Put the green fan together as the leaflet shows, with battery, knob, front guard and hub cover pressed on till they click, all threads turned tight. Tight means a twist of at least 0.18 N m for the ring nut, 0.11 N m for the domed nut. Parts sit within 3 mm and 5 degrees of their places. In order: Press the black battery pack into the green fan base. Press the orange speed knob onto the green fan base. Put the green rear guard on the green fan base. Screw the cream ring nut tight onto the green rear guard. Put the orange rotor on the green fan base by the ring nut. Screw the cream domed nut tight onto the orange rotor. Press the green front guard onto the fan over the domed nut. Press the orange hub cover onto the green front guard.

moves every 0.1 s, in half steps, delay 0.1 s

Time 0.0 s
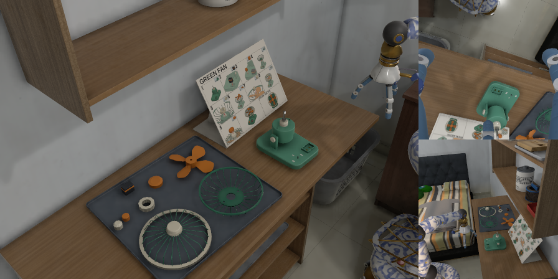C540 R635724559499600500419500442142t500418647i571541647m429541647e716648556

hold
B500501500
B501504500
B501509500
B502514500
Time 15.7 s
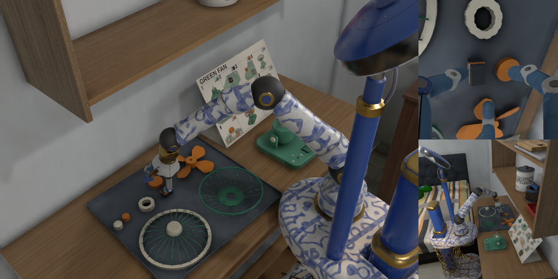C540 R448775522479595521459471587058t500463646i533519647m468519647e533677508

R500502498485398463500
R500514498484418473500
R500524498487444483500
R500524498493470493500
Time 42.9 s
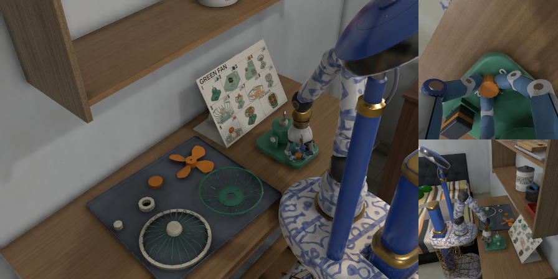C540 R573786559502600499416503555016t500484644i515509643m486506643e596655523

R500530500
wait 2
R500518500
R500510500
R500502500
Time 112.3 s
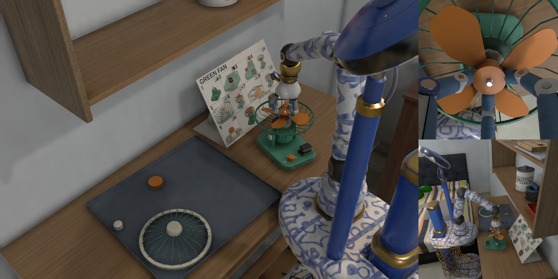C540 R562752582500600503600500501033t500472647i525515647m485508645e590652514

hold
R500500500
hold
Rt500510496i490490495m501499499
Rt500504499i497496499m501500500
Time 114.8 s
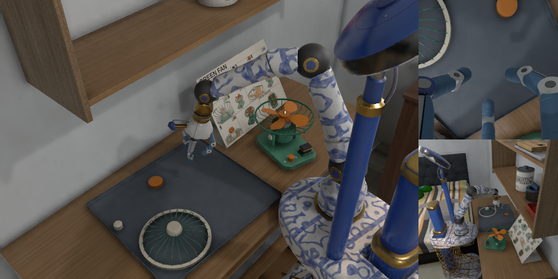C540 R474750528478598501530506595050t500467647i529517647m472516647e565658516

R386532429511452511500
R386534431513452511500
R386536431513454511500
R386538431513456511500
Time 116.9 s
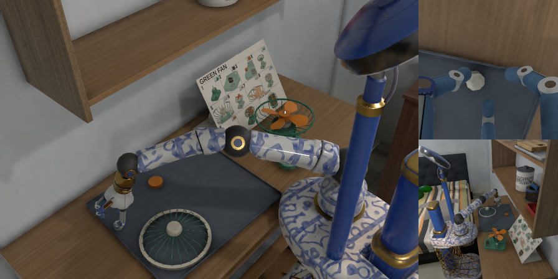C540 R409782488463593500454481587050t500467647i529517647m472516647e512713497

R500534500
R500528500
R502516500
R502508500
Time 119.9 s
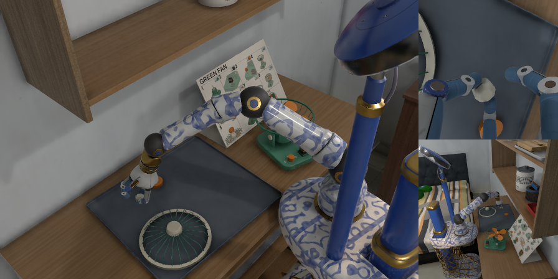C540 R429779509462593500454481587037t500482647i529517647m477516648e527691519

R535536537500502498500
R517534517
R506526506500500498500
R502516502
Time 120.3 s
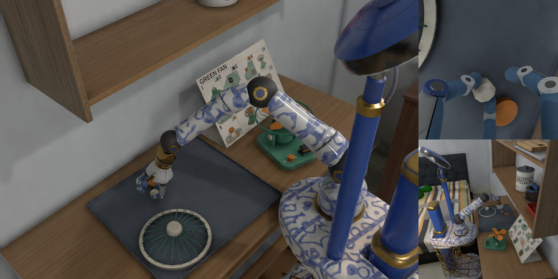C540 R438786518463593500454481587037t500482647i529517647m477516648e532689525

R500508500
hold
hold
Rt500499500m504495498
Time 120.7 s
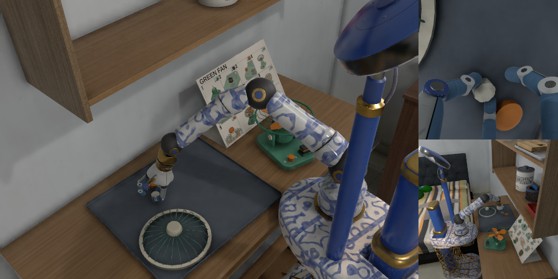C540 R438789518463593500454482587037t500481647i529517647m477516648e531690525

Rt500499500m501498500
Rm499500500
Ri501501500m498501500
Rt500499500i502501500m498502500
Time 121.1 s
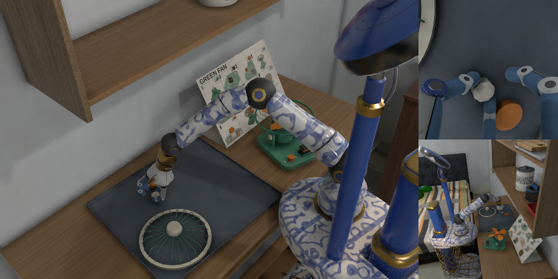C540 R438789518463593500454482587039t500479647i529517647m477516648e531690525

Rt500498500i503502500m497502500
Rt500493500i506503500m495502500
Rt500488500i506503500m495501499
Ri503502499m496500498
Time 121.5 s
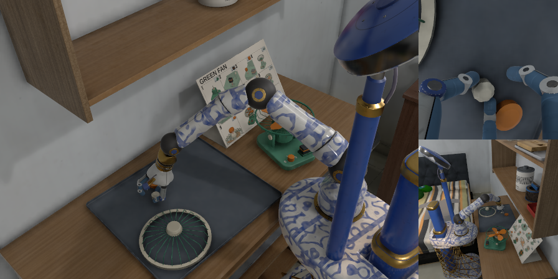C540 R438789518463593500454482587045t500477647i532518647m474518648e531690525

Ri500500499m497498498
R500494500t500496500i500500499m498499499
R500482500t500495499i501501500m497501500
R500468500502496500500i500500501
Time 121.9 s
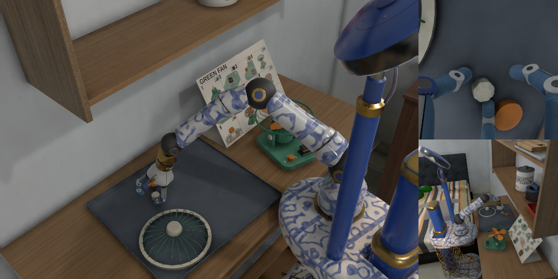C540 R438788518463593500454482587055t500467647i534520646m470517646e531690525

R500454500504488496500i499499500
R502452500509472491500i497498500
R502464500519440482500
R502478500524416476500
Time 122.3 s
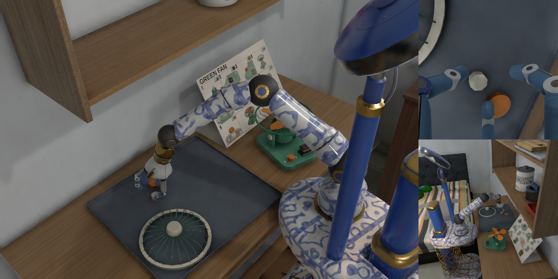C540 R438780518466594500444480581059t500463646i534519647m468518647e533688525

R500488498522406472500
R502494498518402472500
R502500500514400473500
R502508500510410475500e460560477
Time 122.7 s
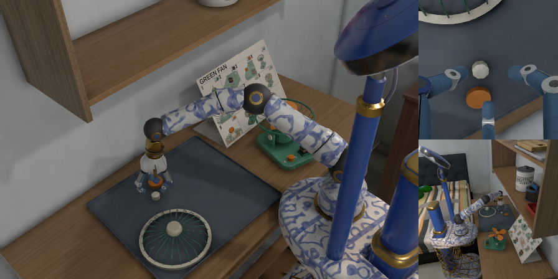C540 R439776518485599499404486524058t500462646i532519647m468519647e527696525

R502520498505438482500
R502526500501466490500
R502520500502486496500
R500512500
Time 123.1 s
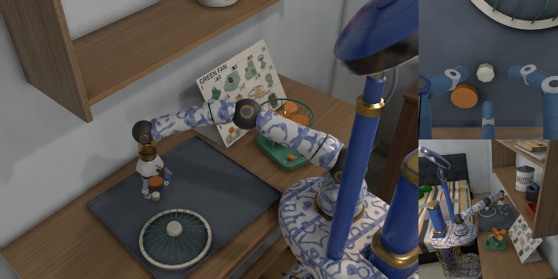C540 R440780518500600500403500476058t500462646i532518647m468519647e521707521

R500506500
hold
hold
R500510504500492500500t500501500i499499500m501499500
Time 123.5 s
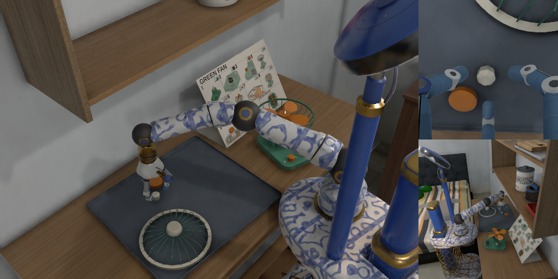C540 R440782518500600500403500475058t500462646i532518647m468519647e521708521

R499522508500486500500t500504500i496498500m504497500
R499530508500488500500
R500532504500492500500t500504500i496498500m504498500
R500526502t500504500i496498500m504498500
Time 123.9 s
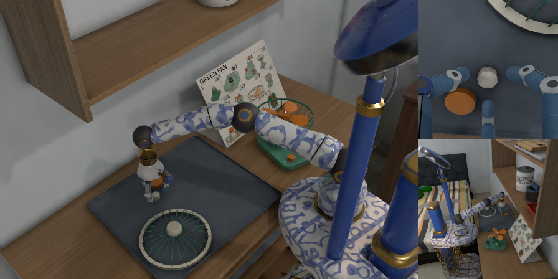C540 R440786520500600500405500468052t500465646i530517646m471517647e520710521

R500516502t500504500
R500506500t500502500i497498499m504498499
Rt500505499i492496498m508495498
R500500500t500500501i499499500m501499500
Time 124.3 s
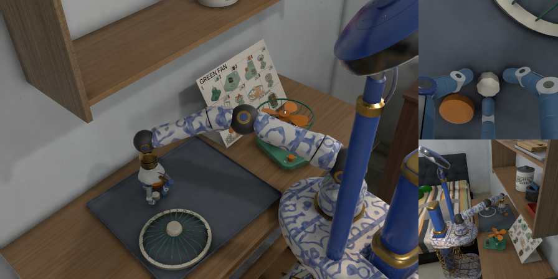C540 R440790520500600500406500466044t500470646i526515646m474515647e520712522

Rt500504499i495497499m504498499
Rt500501501i500500501m500500501
R500500500t500504500i497499501m503499501
R500502500t500503501i498499501
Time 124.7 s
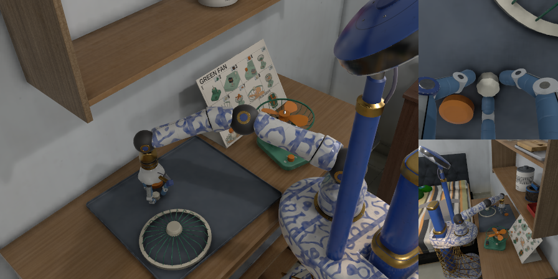C540 R440790520500600500406500466035t500473646i522513646m478512646e520712522

Rt500504500i497498500m503499500
Rt500501499m502499499
Rt500505498i494496497m507496497
Rt500509497i489494495m511493495
Rt500500501i500500501m499500501
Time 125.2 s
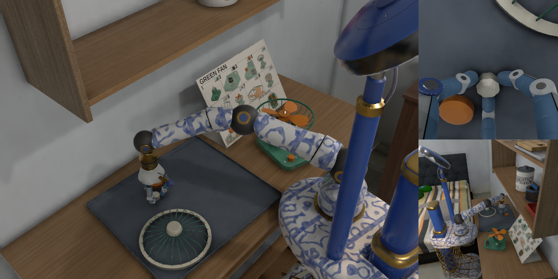C540 R440791520500600500406500466028t500477646i519511646m482511646e520712522

Rt500499500i499499500m501499500
Rt500504498i494496497m506496497
R502498500t500509496i488493494m512493494
R502482500
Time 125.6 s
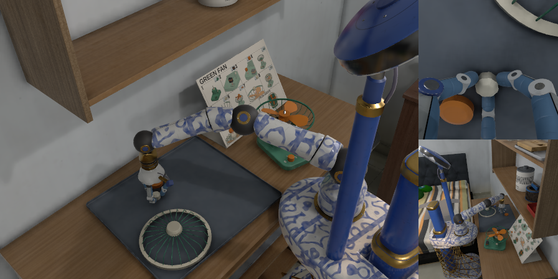C540 R440791520500600500406500466025t500477646i517510646m483510646e520712522

R506464504t500509496
R529446516500494500500
R557434530500488500500
R582426546498480500500t500509497e578418566
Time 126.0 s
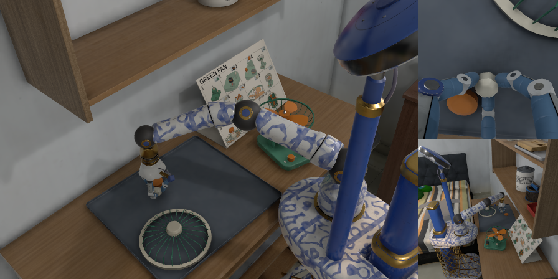C540 R443784521500600501406500465023t500478645i516509645m484509645e523706524

R601428554498474498500e594420571
R609432561498470498500e603424562
R613438561498468498500e608430550
R615442561500466498500e609440539
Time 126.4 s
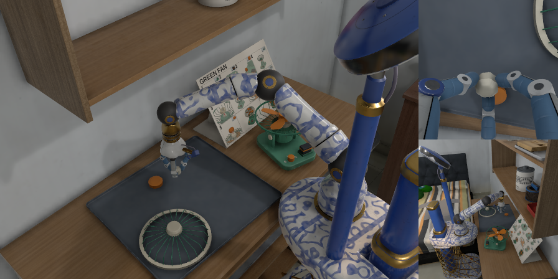C540 R463769532499600500414499448023t500478646i516509645m484509645e542688538

R615444561500464496500e613446531
R615446563498464496500e612454523
R616450565498464498500e614460515
R618452565498464498500i490493495m510493495e615468509
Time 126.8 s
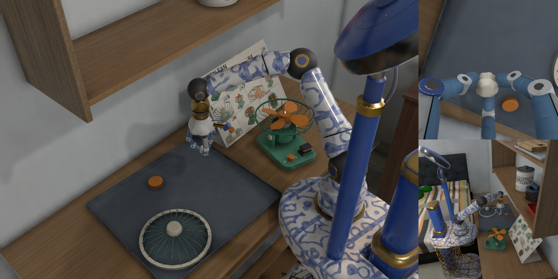C540 R487756545499600501431500428023t500478646i516510645m484509645e567676544

R617454563498462498500e613476503
R618456565498462498500e610484499
R620458565500464498500e608492495
R620462565500464498500e606500492
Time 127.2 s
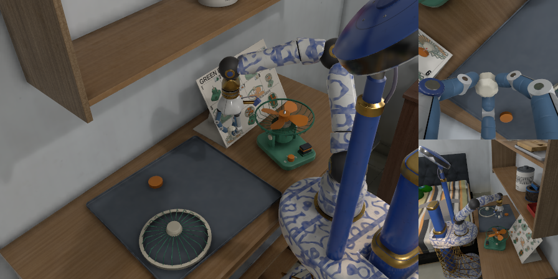C540 R513746558499600500453500412023t500478646i516509645m484509645e592670545

R620464565498464498500e600508492
R620470567498464498500e596516492
R620476567500466498500e590522491
R611486561500472498500e580526492
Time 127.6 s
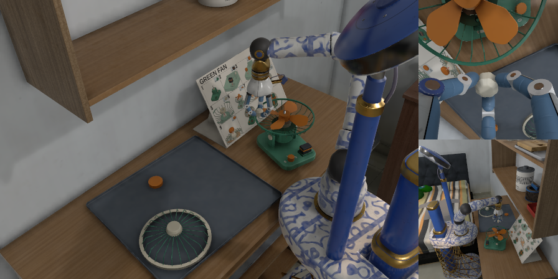C540 R539739572499600500478500403023t500478646i516509645m484509645e614671543

R597498554500478498500
R567514539500486500500i491493495
R538528521
R517528509
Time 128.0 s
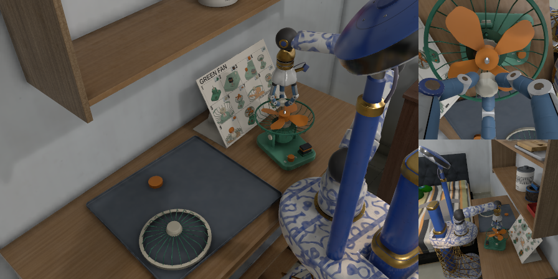C540 R559738583499600500494500400023t500478646i516509645m484509645e629677541

R504518504
R500508500
hold
hold
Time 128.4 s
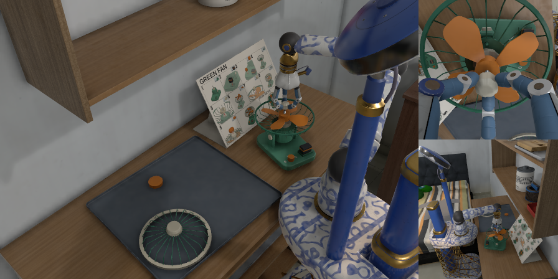C540 R561743584499600500494500400023t500478646i516509645m485509645e630678542

hold
R498510500
R498520500
R500520500
